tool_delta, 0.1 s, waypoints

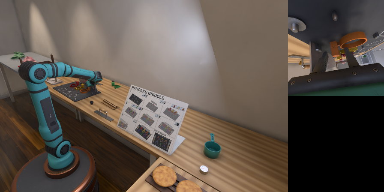R -530 653 1526, -57 66 49, -65 0 -76, 48. Base. Camera 695, 1 43 90, 100 -3 0

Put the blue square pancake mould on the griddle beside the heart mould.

R492501466500501500500 B500501500
